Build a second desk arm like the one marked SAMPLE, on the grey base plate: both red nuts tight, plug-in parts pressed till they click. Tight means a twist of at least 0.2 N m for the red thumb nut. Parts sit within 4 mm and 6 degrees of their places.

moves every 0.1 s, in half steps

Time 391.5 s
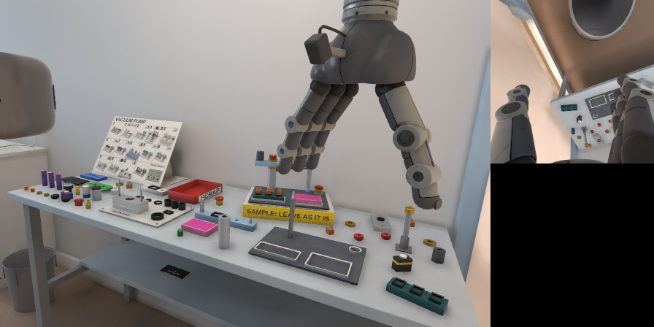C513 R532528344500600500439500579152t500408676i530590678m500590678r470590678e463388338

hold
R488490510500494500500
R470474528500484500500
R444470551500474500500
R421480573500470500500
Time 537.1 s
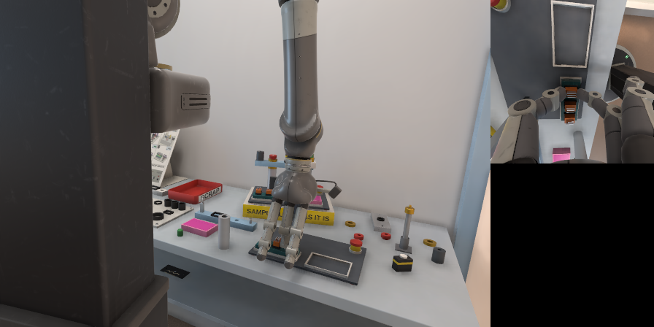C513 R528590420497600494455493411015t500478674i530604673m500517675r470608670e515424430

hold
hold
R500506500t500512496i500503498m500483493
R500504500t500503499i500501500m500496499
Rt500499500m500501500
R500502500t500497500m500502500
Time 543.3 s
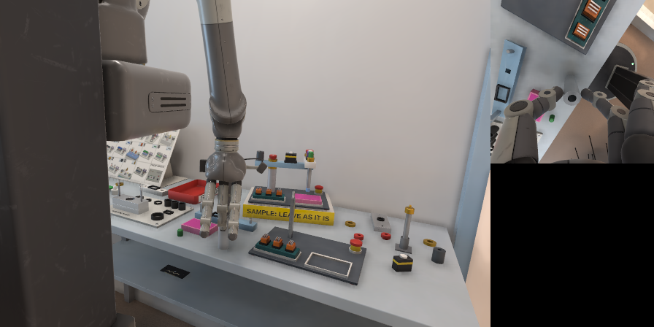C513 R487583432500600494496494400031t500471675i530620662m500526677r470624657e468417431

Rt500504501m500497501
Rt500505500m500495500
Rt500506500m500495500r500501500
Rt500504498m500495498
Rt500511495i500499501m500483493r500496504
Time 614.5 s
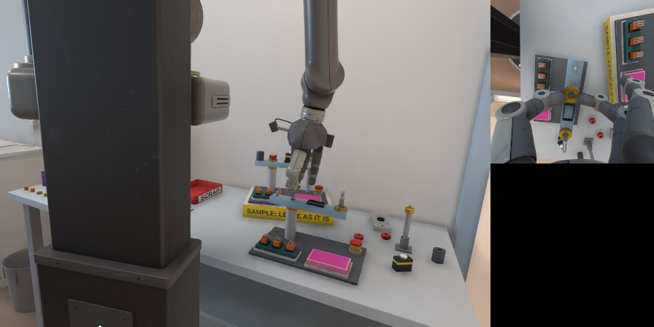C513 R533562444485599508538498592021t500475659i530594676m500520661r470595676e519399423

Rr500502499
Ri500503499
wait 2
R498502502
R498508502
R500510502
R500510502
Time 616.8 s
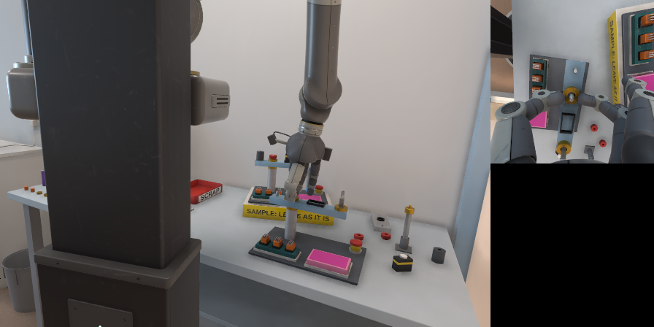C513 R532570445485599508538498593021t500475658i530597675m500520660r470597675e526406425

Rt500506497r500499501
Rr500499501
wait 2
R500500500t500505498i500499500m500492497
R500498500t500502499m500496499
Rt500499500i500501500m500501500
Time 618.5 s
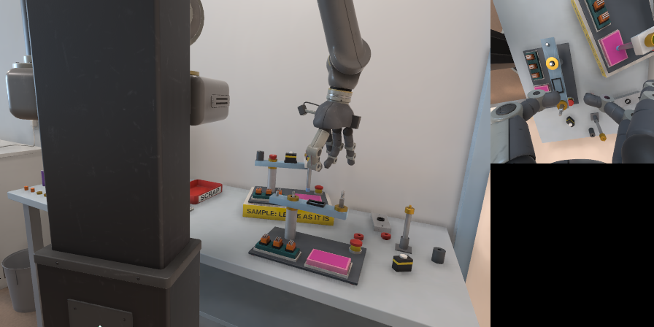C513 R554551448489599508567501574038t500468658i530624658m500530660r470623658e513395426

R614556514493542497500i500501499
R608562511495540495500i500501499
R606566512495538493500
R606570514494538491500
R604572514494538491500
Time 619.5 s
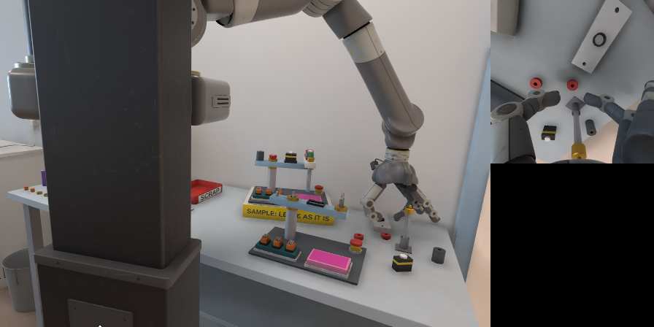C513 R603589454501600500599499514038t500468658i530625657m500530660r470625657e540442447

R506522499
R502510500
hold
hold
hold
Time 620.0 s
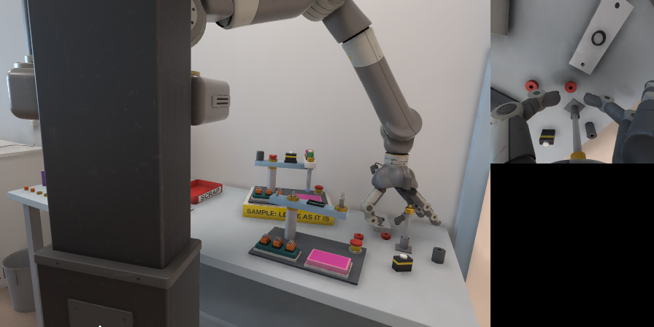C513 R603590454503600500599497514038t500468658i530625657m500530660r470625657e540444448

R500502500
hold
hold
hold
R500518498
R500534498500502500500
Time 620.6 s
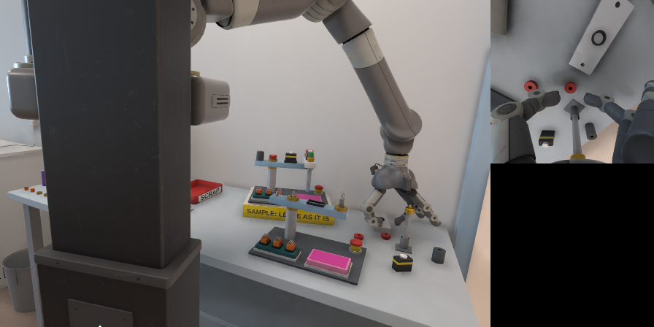C513 R603592454503600500599497514038t500468658i530625657m500530660r470625657e541445448

R500538500
R502534502t500503500m500497500
R500526500t500503499i500499501m500496498r500499501
R500516500t500503500i500500499m500497500r500501500
R500508500t500502499i500498501m500496499r500499501
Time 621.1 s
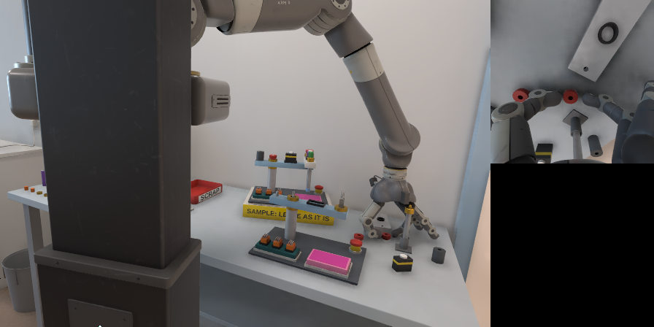C513 R604601454503600500599497513033t500470658i530624658m500527659r470625657e543452448

Rt500501500i500501499m500500501r500500499
Rt500501499i500500501m500497499r500498501
Rt500503500i500501499m500496500r500502498
Rt500504500
Rt500504501m500496501
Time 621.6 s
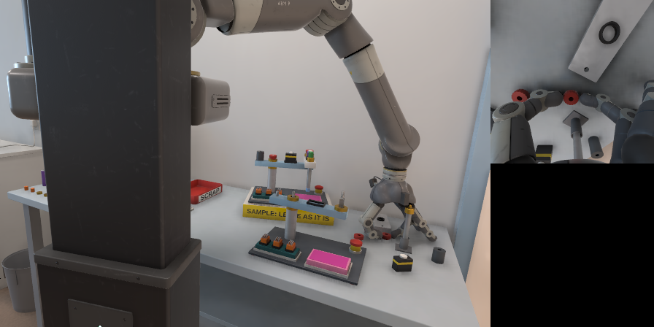C513 R603601454503600500599497513026t500473658i530624657m500522659r470620661e543453448

Rt500504500m500496500
R500498500t500499500m500499500
R500492500t500503497i500498502m500493496r500502498
R500482500t500508495i500496504m500485492r500498501
R500458500t500512494i500493506m500481489r500495504
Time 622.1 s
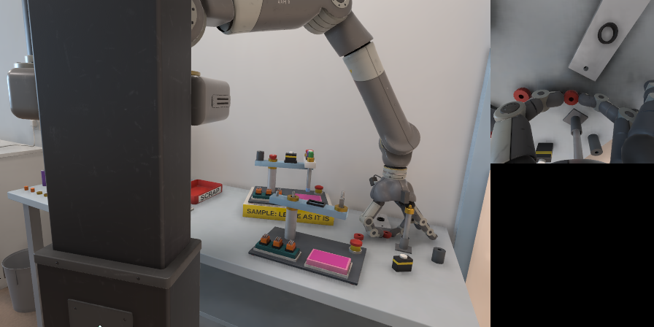C513 R603599454503600500599497513021t500475657i530623658m500519659r470619662e542451448

R500442500i500492506m500483491r500493505
R498460500t500513495i500492506m500482491r500495504
R498486500i500492506r500497502
R500500500i500492505r500499500
Ri500492505m500481491
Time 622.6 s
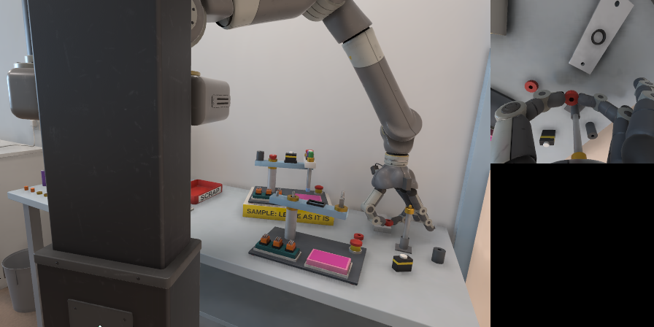C513 R603591454503600501599497513019t500476657i530611667m500519659r470607671e540444448

R500496500i500492505r500501499
R500468500i500492505
R496438499500494500500i500492504
R486408498500474500500i500491504
R473396497500452502500
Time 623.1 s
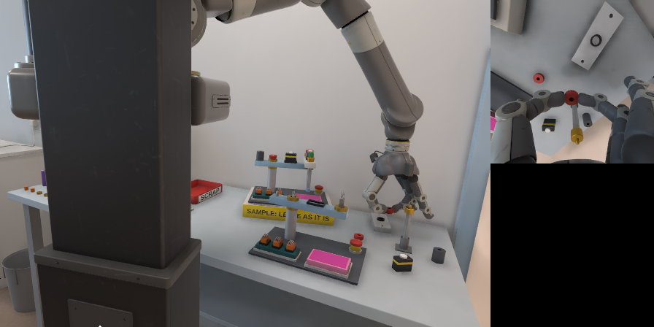C513 R602578454503600501598497522019t500477657i530599674m500519659r470603674e537433446

R462408494500436502500
R450430493498428502500
R440450492498428502500
R434462493500428502500
R433472489500426502500
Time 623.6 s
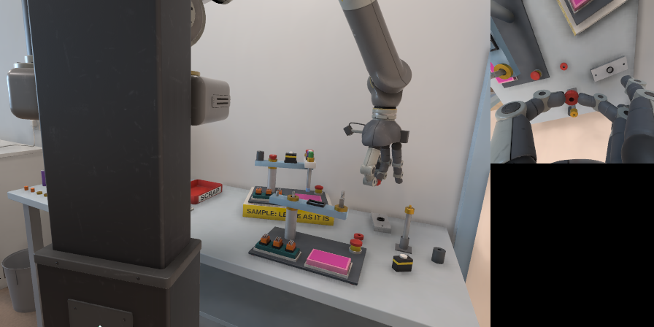C513 R589561452502600502568497573019t500477657i530595675m500519659r470603674e528412435

R429480490500426502500
R428486492498428500500
R428488492498428500500
R425492491500428502500
R425496489500428502500
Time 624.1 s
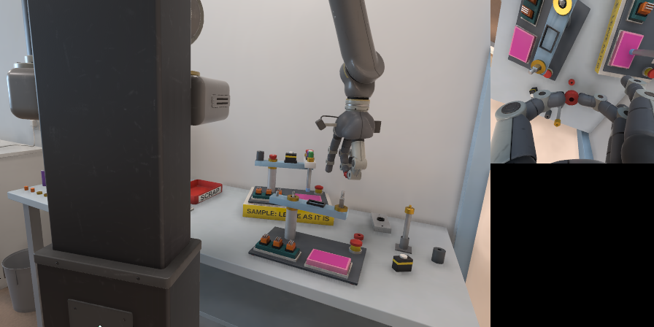C513 R567556449500600503496497600019t500477657i530595675m500519659r470603674e522401425

R427496490500430500500
R428498492500430500500
R430500492498428502500
R432502492498428502500
R433504491500428500500
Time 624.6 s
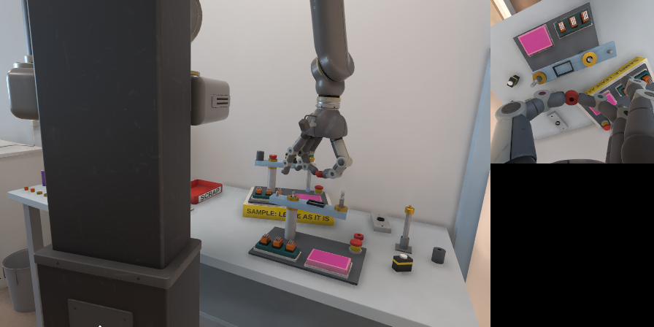C513 R549555447498600502437497578019t500477657i530595675m500519659r470603674e517396420

R438506493500428500500
R446510493500430502500
R454516494500434502500
R467524496500450500500
R480528500500468500500
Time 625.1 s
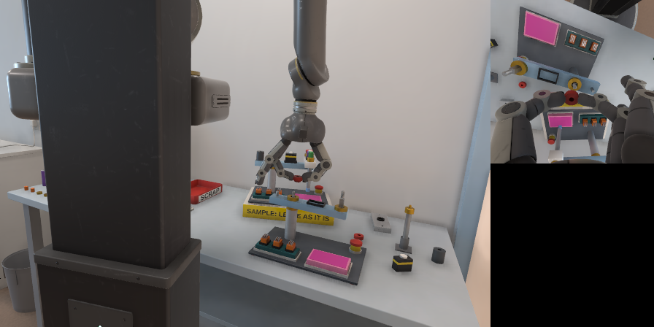C513 R533559444497600501402497518019t500477657i530595675m500519659r470603674e517396420

R492524501500484500500
R500518498
hold
R500502500
hold
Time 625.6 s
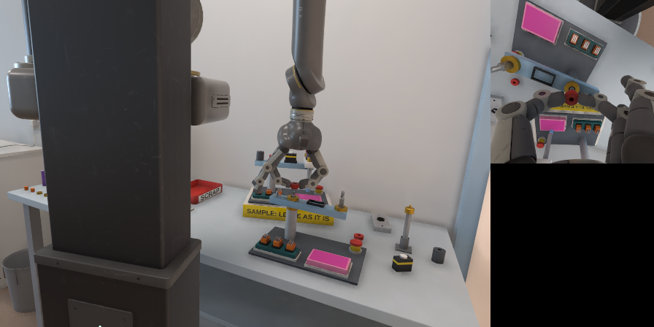C513 R532563444497600501401497510019t500477657i530595675m500519659r470603674e519399423

hold
hold
R498502500
R498506500
R498510502
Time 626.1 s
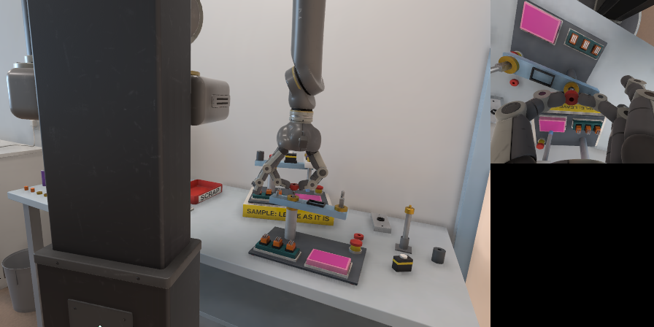C513 R532564445497600501401497511019t500477657i530595675m500519659r470603674e519399424

R498512502
R500510500
R500510500
R500510500
R500510500
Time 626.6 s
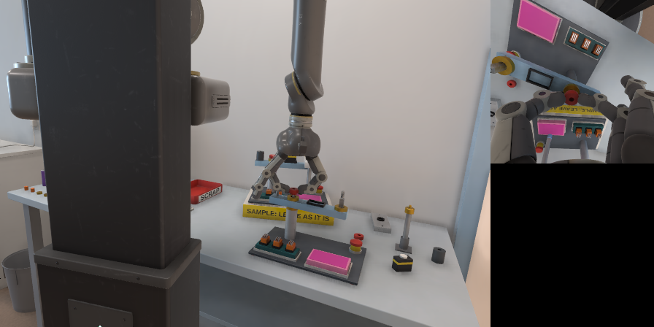C513 R532567445497600501401497511019t500477657i530595675m500519659r470603674e521402427

R500510500
R500508500500500498500
hold
hold
R500500500
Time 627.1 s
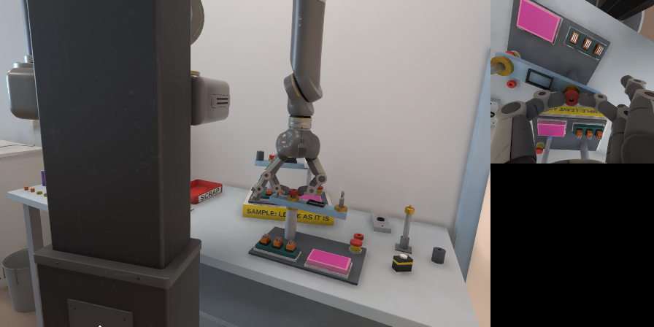C513 R532568445498600500401498511019t500477657i530595675m500519659r470603674e521402429

hold
hold
hold
R500500500
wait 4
R500502500500530500500t500510495i500499501m500482491
R500504502500562500500t500509496m500484492
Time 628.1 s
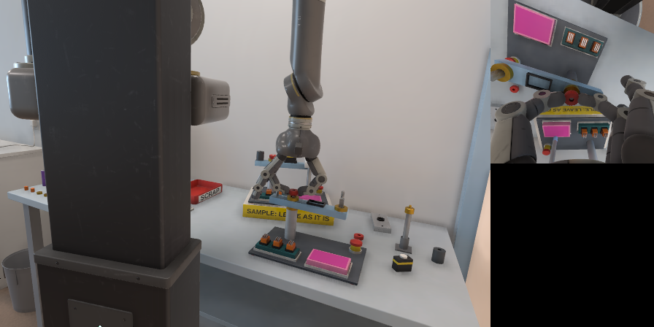C513 R532568445498600501404498527019t500477657i530595676m500519659r470603674e521402429

R500504502500582500500t500508497m500486494
R500502500500594500500t500507497m500487494
R500502500500600500500t500507498m500488495
R500504500500602500500m500489495
R500504500500602500500t500506498
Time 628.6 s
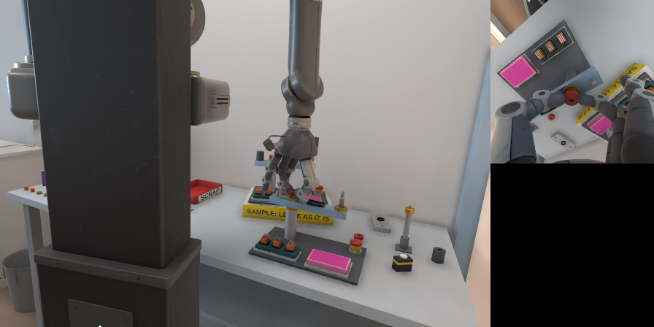C513 R532568445500600502463498593019t500476657i530594676m500519659r470603674e519402432

R500502500500602500500m500490496
R500502500500602500500
R500504500500600500500
R498504500500602500500
R498502498500602500500t500506498
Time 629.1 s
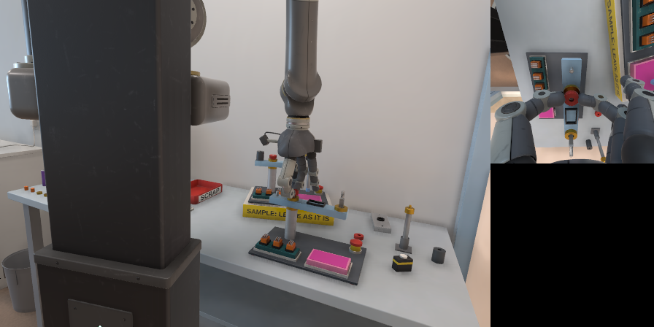C513 R532568445502600502549498587020t500476657i530594676m500519659r470603674e517402436

R498504498500600500500
R498504498500598500500
R498502498500588500500
R498502500500570500500t500504499m500492497r500504497
R498504500500538500500t500501499m500497499r500502499
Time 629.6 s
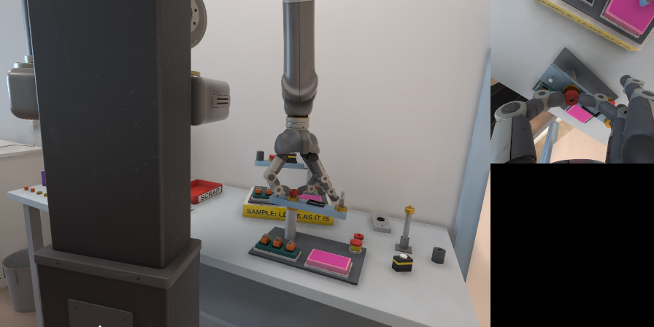C513 R532568445503600500598497519020t500476657i530594676m500519659r470602674e514402441

R498502500500504500500t500499500m500501500r500501500
R500500500500466500500t500498500m500502500
R500498502500434500500t500497500m500503500
R500498502500412500500m500502500r500499500
R500498500500398500500t500498500i500506497m500502500r500504498
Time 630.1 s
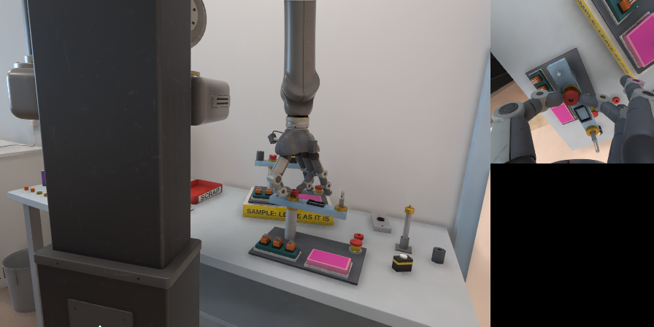C513 R532568445502600501576497565026t500473657i530594676m500523659r470602674e515402438

R498498500500392502500t500498500r500503498
R498500500500390502500i500505498m500501500r500501500
R498500500500390500500t500500501i500511494m500501500r500509494
R498500500500392500500t500501501i500515491r500513491
R498500500500392500500i500516490r500514489
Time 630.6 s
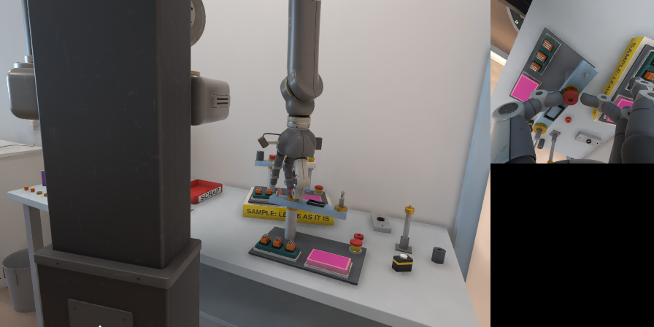C513 R532568445500600502478498598029t500472658i530610668m500524660r470614666e518401433

R498500500500392500500t500505500i500517487m500496500r500513489
R500500498500392500500t500501500m500497500e505502493
R500500500500394500500t500502499i500505495m500497499r500507494
R500500502500402500500t500504498i500495504m500496498r500502498
R500500500500426500500t500507497m500492496r500497503
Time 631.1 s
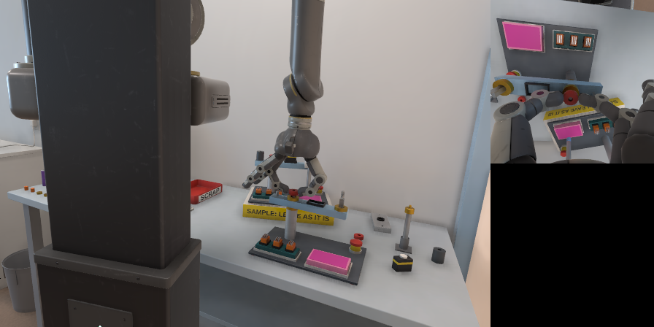C513 R531568445498600501407497536023t500474658i530620660m500520658r470619662e520402430

R500500500498460500500i500492506m500493497r500493505
R498500502498496500500t500508497i500492506m500492497r500493505
R498500502500536500500t500506498i500492505m500494498r500493505
R498500502500568500500t500507498i500492505m500493498r500492505
R499500504500590498500i500492505m500493497r500493505
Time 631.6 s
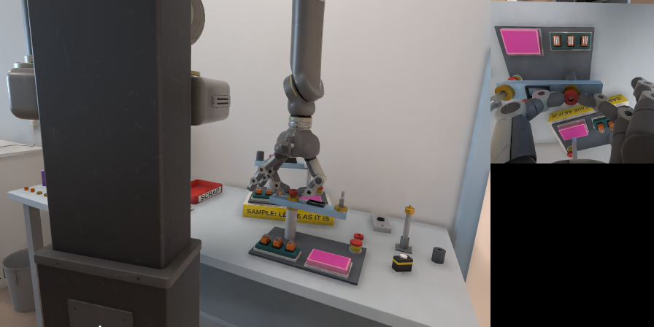C513 R532568445498600501418497557020t500475658i530608668m500519659r470607670e520402430

R501500504500604498500i500492505
R500500502500612500500t500507497i500493504r500496502
R500500502500612500500i500492504r500502499
R502500502500612500500i500493504r500503498
R502500502500610500500i500494503r500499500
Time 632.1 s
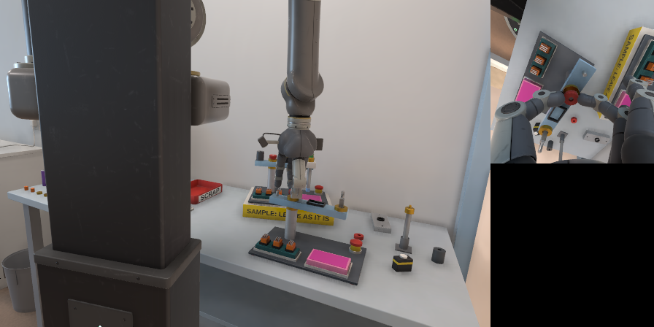C513 R532568445500600502511498599020t500476658i530597675m500519659r470607671e518402434

R502500502500610500500r500499500
R502500500500610498500r500498501
R502500500500610498500r500496502
R502500500500606500500
R502500498500592500500
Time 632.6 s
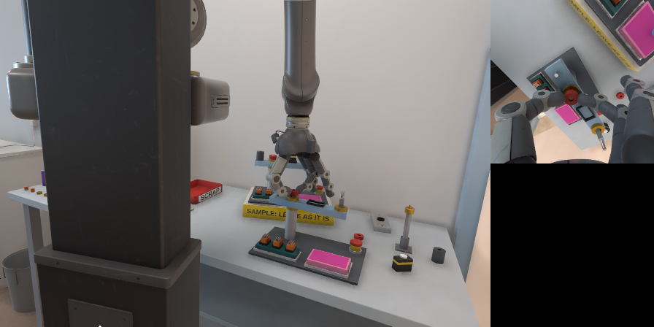C513 R533568445502600501592497539020t500476658i530595676m500519659r470601674e515402439

R500500498500574500500t500505498m500494498
R500500500500540500500t500502499m500498499r500501500
R500500500500502500500t500499500m500501500r500502499
R500500500500464500500t500497500m500502500
R500500500500434500500t500497500m500502500
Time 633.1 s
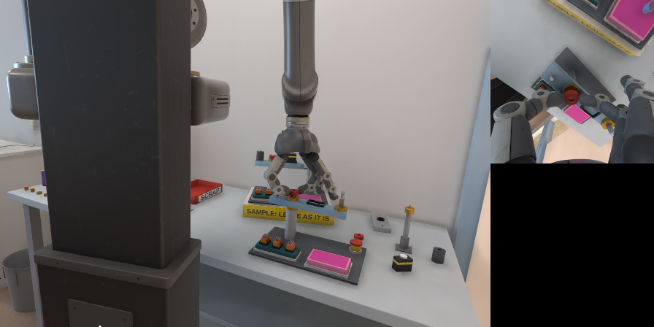C513 R533568445503600501594497533024t500474658i530595676m500521659r470602674e514402440

R500500502500410500500
R498500502500396500500
R498500500500392500500t500499500
R498500500500392500500
R498500500500392502500t500501500i500514493m500502500r500511493
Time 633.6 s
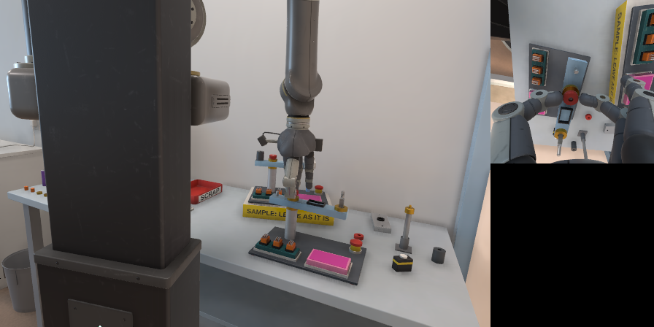C513 R532568446501600503521497598027t500472658i530595676m500522659r470602673e517401435

R498500500498392502500t500501500i500515492
R498500500500392500500i500513493r500510494
R498500500500392500500t500505500i500520486m500497501r500515488
R500500498500392500500t500501500m500497501
R500500500500394500500t500503499i500510492m500498499r500507494e505502493
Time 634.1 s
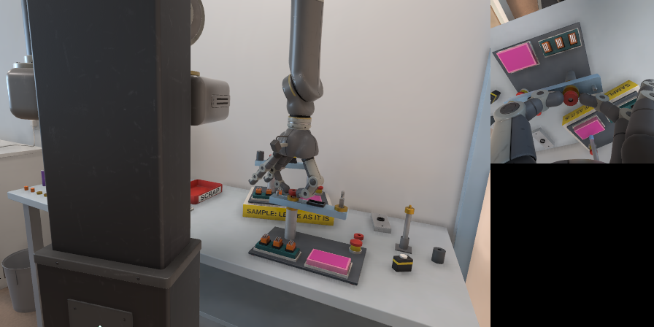C513 R531568445498600502431497573025t500473658i530621660m500522660r470619662e520402430

R500500502500406500500t500504498i500499501m500496497r500501499
R498500502500426500500t500507497i500494505m500492496r500496503
R498500500500462500500i500492506m500493497r500492506
Rt500508497i500491506m500493498r500493505
R498500502i500492506r500496503
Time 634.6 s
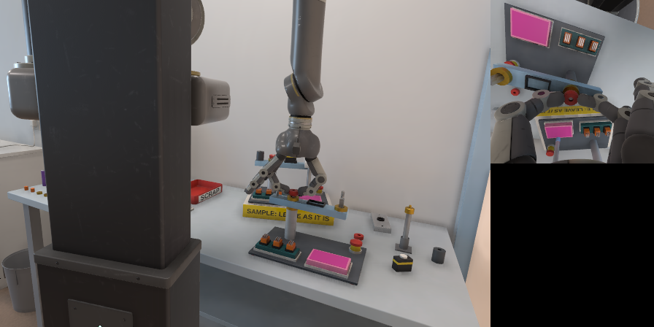C513 R532568445497600501403497525020t500475657i530613666m500519658r470609669e521402429

Ri500492505
Ri500492505r500501499
Ri500496502
R498500502500508500500i500495502m500493497
R498500502500536500500i500495502r500497502
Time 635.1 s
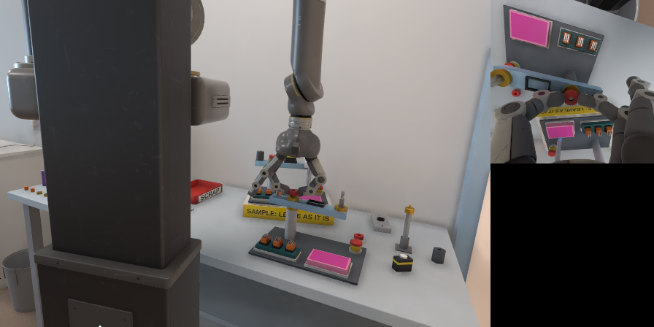C513 R532568445497600501404497528020t500476657i530604672m500519658r470608670e521402429

R499500504500566500500i500494503r500495503
R499500504500590500500i500494503
R499500504500606498500
R501500504498612498500
R501500504500612500500i500498501r500498501
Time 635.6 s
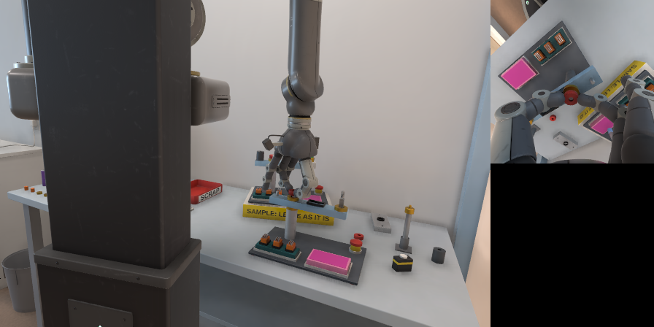C513 R532568445499600502468498595020t500475657i530596676m500518658r470603673e519402433

R500500502500614500500
R502500502500614500500
R502500502500612500500r500498501
R502500500500610500500
R502500500500610498500
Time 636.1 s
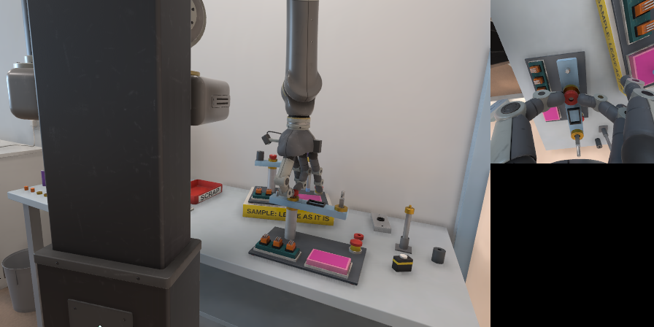C513 R532568445502600502569497573020t500476657i530595676m500519658r470601674e517402436

R500500500500608498500
R500500500500594500500
R500500498500576500500t500505498m500494498r500499500
R500500500500542500500t500502499m500498499
R500500500500504500500t500499500m500501500r500501500
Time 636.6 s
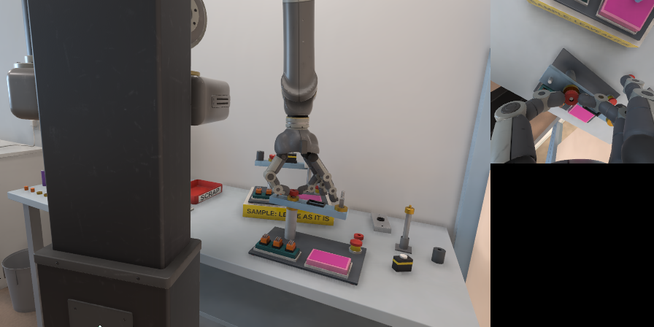C513 R533568445503600500599497514021t500476658i530595676m500520658r470599674e514402440

R500500500500464500500t500497500m500502500
R500500502500434500500t500497500m500502500
R500500502500412500500r500499500
R498500500500396500500t500498500
R498500500498390500500
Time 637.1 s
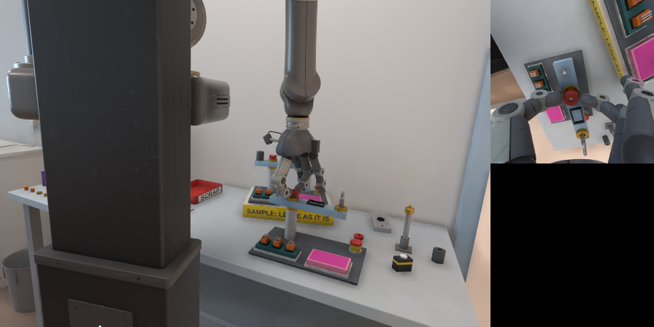C513 R532568446502600502568497573026t500472657i530595676m500522659r470600674e516402437

R498500500498392500500i500502499m500501500r500502499
R498500500500392502500t500501500i500515492m500502500r500513492
R498500500500392502500t500501500i500517491m500502501r500516490
R500500500500392500500i500516490
R498500500500392500500t500505500i500518486m500497501r500515488
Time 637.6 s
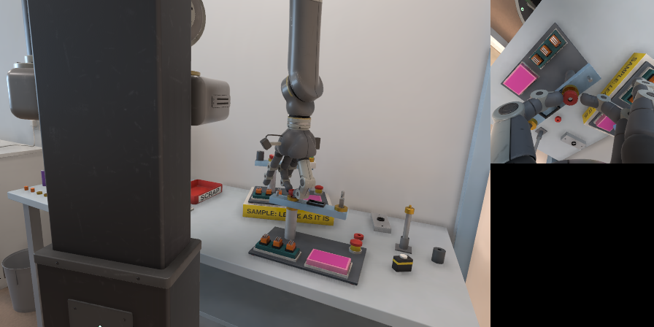C513 R532568446499600502458498591028t500472658i530612667m500524659r470616665e519402433

R498500498500392500500t500501500m500494501e506502491
R500500500500394500500t500503499i500509493m500498499r500506495
R500500502500408500500t500504498i500497503m500496497r500496503
R500500502500426500500t500507497i500492506m500494496r500493506
R500500502500460500500r500492506
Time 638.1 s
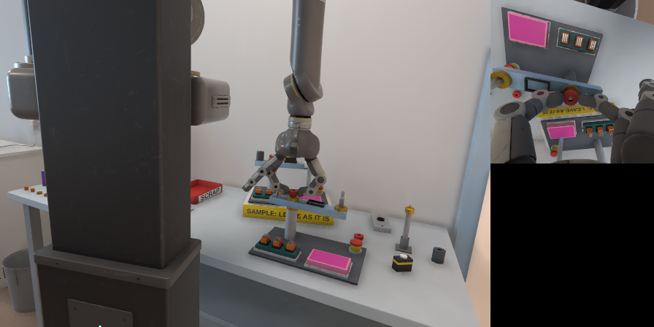C513 R532568445498600501404497527021t500474657i530617663m500519658r470619662e521402429

R498500502500498500500t500508498i500492506m500493498r500492506
R498500502500536500500i500492505r500492506
R499500504500566500500i500492505r500492505
R499500504500590500500t500507497i500492505r500492505
R499500504498606500500i500492505m500493497r500492505
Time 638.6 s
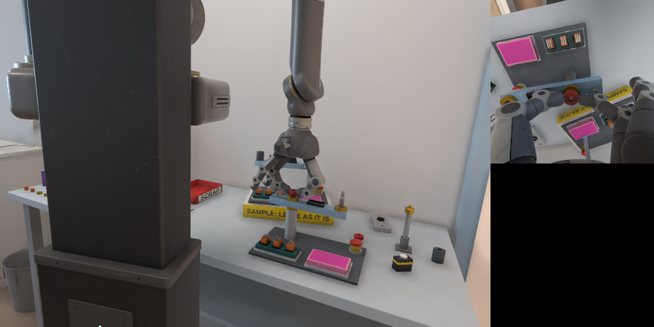C513 R532568445498600502431497572020t500475658i530606670m500519659r470607670e520402430

R501500504498612500500i500492504r500492505
R501500504500614498500i500491504r500492504
R500500502500614498500i500492504r500495502
R500500502500614500500r500497501
R502500502500612500500r500496502
